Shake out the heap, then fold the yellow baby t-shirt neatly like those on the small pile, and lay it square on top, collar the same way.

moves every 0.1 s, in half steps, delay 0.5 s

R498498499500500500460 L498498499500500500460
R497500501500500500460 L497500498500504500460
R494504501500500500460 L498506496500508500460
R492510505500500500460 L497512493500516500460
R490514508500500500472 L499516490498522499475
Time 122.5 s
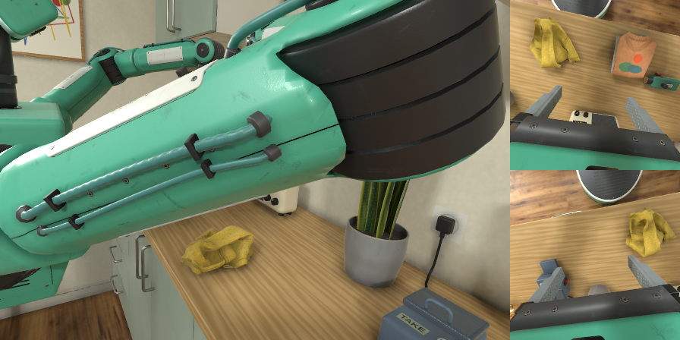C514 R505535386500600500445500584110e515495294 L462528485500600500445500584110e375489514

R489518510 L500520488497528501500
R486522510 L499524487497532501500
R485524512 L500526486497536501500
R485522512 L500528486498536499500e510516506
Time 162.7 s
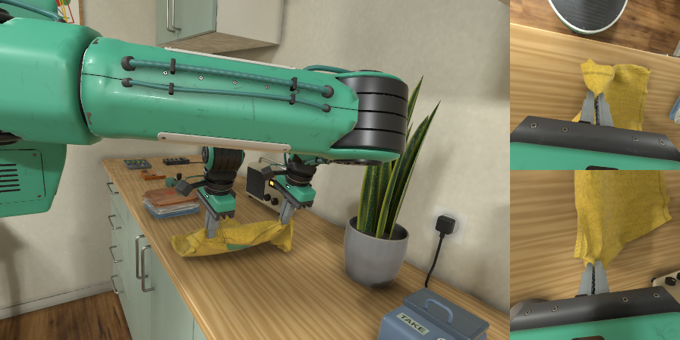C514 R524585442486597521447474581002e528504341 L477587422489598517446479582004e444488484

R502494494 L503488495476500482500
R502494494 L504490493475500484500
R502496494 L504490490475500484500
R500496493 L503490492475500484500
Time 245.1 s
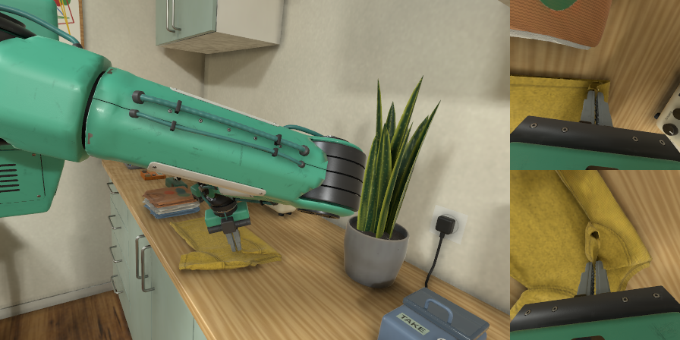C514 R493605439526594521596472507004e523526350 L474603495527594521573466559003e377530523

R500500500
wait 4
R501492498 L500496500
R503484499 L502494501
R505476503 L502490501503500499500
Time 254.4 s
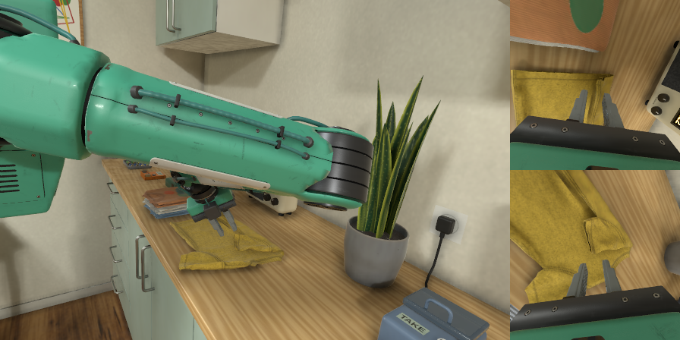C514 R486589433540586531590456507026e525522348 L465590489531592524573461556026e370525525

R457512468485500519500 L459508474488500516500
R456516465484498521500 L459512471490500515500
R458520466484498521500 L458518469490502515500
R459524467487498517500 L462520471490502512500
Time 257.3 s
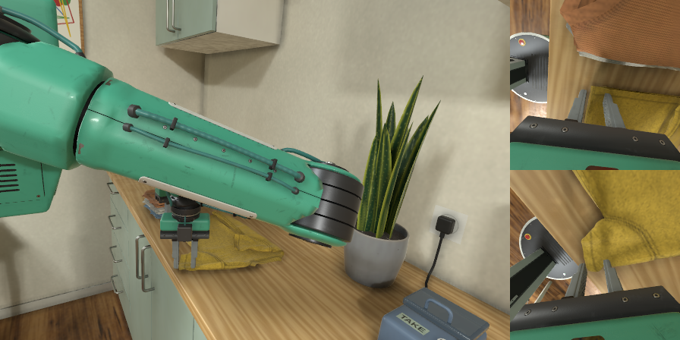C514 R463606415500600499599500516029e522534346 L442605473500600500582500558029e367530524

R499504497
R499504497 L499502497
R498504499 L499502497
R498504499 L498504499
R499504497 L498504499
hold
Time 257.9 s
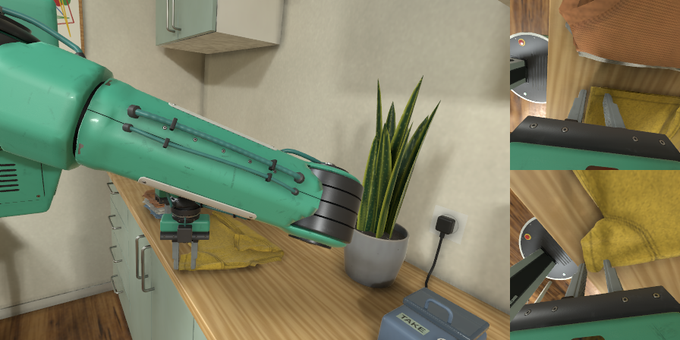C514 R463607415500600499599500516029e522534345 L442606473500600500582500558029e367530524

R499504497 L499502497
hold
hold
R499504497500500500490 L501502498499500502492
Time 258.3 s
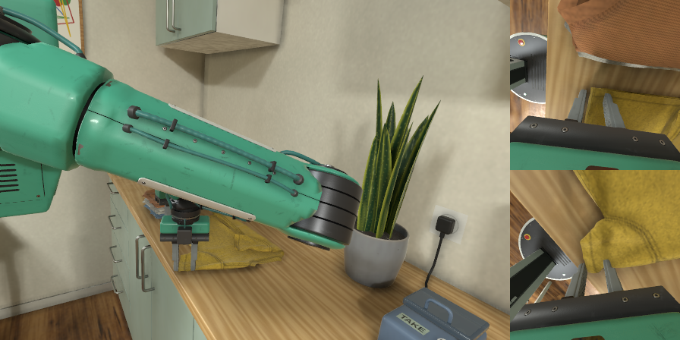C514 R463608415500600499599500516029e522535346 L442607473500600500582500558029e367530524

R499502497500500500490
hold
R499504497
R499504497501500503494 L498502496500500500491
hold
R498502496
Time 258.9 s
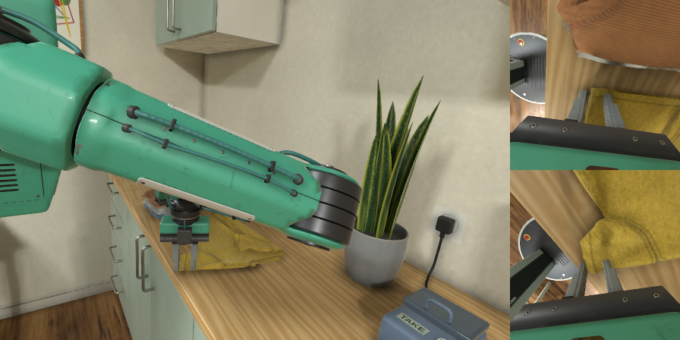C514 R463608415501600500599499516020e521535345 L442607473500600500582500558024e368531524

hold
R499504497500500500493 L497502498499500502494
R499502497500500500493 L497502498499500502494
hold
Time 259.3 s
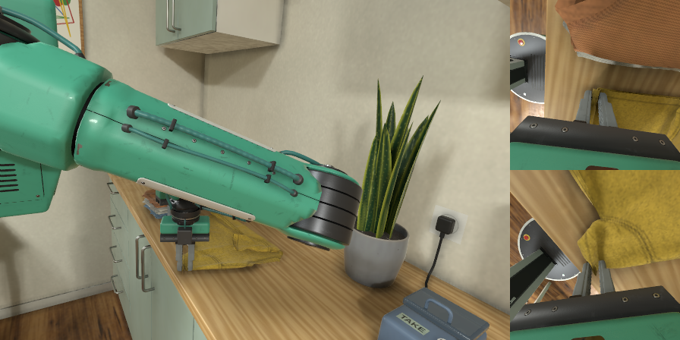C514 R463608415500600500599500516014e522535345 L443607473500600500582500558012e368531524

hold
R499504497
hold
hold
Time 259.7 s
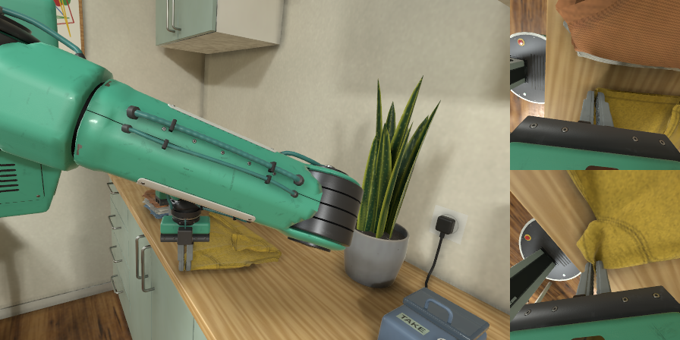C514 R463608415500600500599500516005e522535345 L443607473500600500582500558004e368531524

L499504497
R499502497
hold
R499504497 L498502499
hold
hold
hold
R499502497
hold
hold
R499504497
hold
L499504497
hold
hold
L498502499
hold
hold
hold
R499502497
hold
hold
R499504497
hold
hold
L499504497
hold
hold
L498502499
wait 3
R499502497
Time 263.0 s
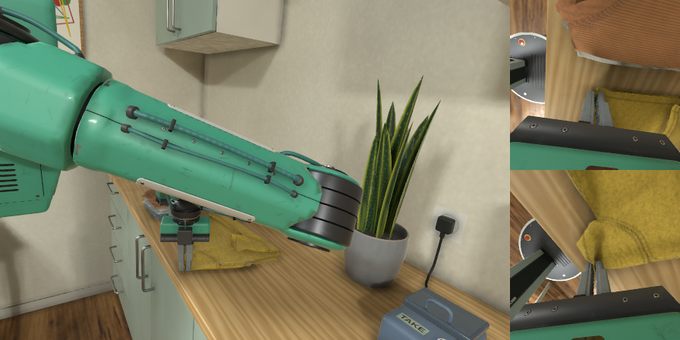C514 R463608415500600500599500516005e522535345 L443607473499600500582500558004e368531524

hold
R499504497
hold
L499504497
hold
hold
L498502499
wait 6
L499504497
hold
hold
R499496497497496501500 L498502499
R500486500496494502500 L498498499499500502500
R503474502496490507500 L498494499496500502500
R505466503495486508500 L501490498495500504500
R510460506495482508500 L503488499496500507500
R514454511494482510500 L503486499496500507500
R521454516495482511500 L504484500493498507500
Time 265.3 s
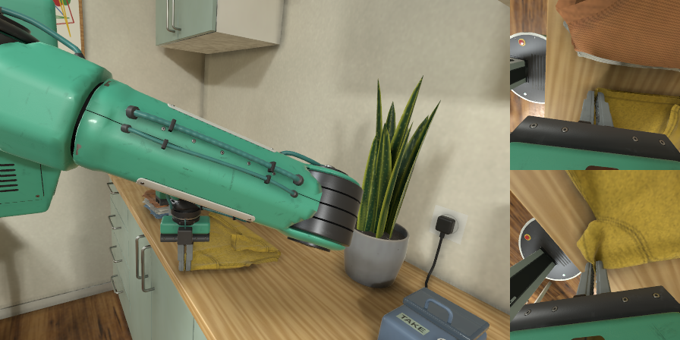C514 R463608415500600500599500517005e522535345 L443607473499600500582500558004e368531524

R524458518495482511500 L505484503493498507500
R529462521495482511500 L507486504496500507500
R533464523495482511500 L507488504496500507500
R533470523496482510500 L507490504496498507500
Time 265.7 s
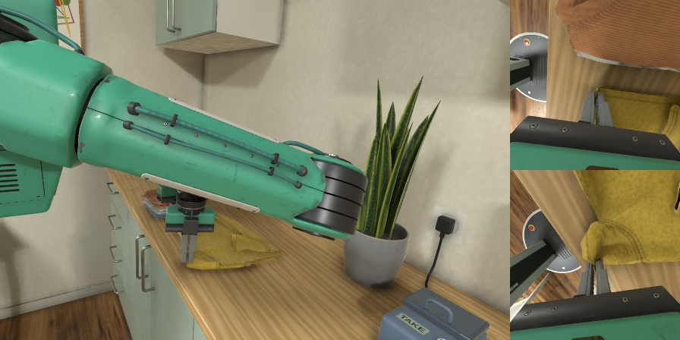C514 R464602416495600496596506526005e523530346 L443606473496600497581505558004e368530524

R533474526496484510500 L507490504496498507500
R537476528496484510500 L508490505496500507500
R538480529496484510500 L508490505496500507500
R538486529498484511500 L508492505496498507500
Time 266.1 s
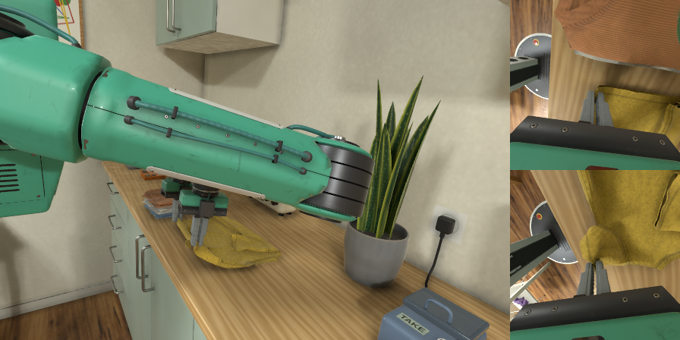C514 R470593420488599491591515538005e524525347 L444603474491599493581512558004e370529524

R538490529498484511500 L508494505497498505500
R541494529498484511500 L508496505497500505500
R543496530498484511500 L510496504496500507500
R540500530500484512500 L510496506496498507500
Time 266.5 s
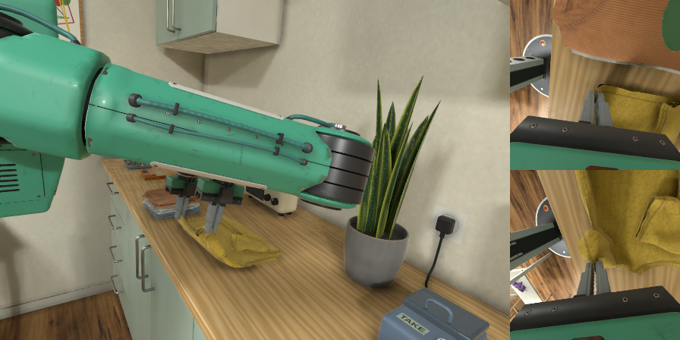C514 R477587426482597485584523549005e524522350 L446601476486598489579518558004e372528524

R538504529500484512500 L508498505496498507500
R538510529500482512500 L508500505495500508500
R538516526499482513500 L508502503495500508500
R536524525499482513500 L507504504496498507500
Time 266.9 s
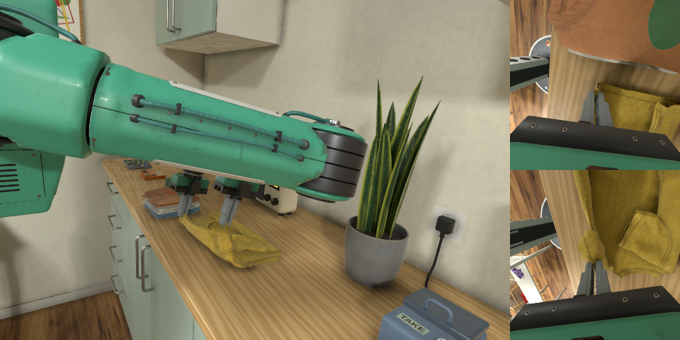C514 R486585433476595481576530557005e523521354 L448600477482597486578523558004e374528524

R533528523500482514500 L507506504496498507500
R524532518500482514500 L505506503495500508500
R520536513500482514500 L504506500495500508500
R514536509501484513500 L503508499496498507500
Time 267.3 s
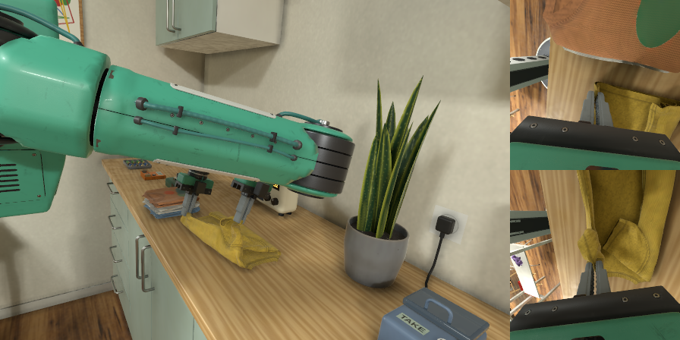C514 R494586440470593477565538566005e521522361 L450600479477596482576529558004e378529523

R508532505501486513500 L501508498496498507500
R504526500501488510500 L499506497497500505500
R501518498501492506500
R499508497 L499500497499500502500
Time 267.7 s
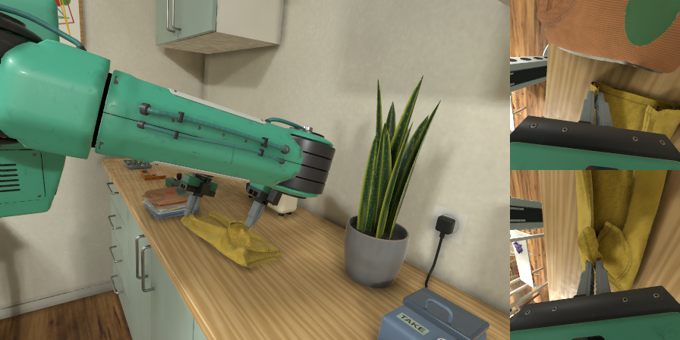C514 R501592445464589471551545573005e516526369 L451601480471593478574536557004e381530522

hold
hold
hold
R498492496
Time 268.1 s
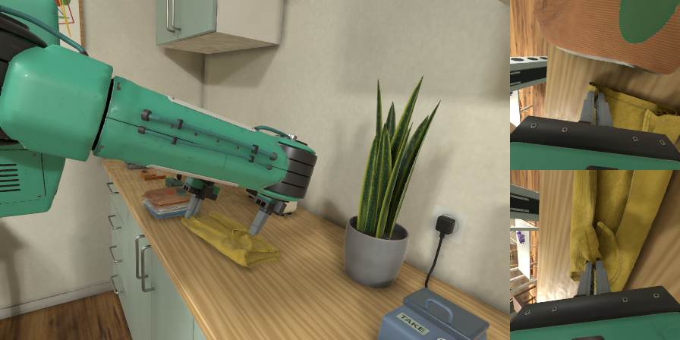C514 R503600447458585467539549578005e511530375 L452603481467591475572541556004e383531521

R495482492502502497500
R491472487503504495500 L499496497
R486466484503506492500
R481464481503508492500 L499494497
R476464478502508489500
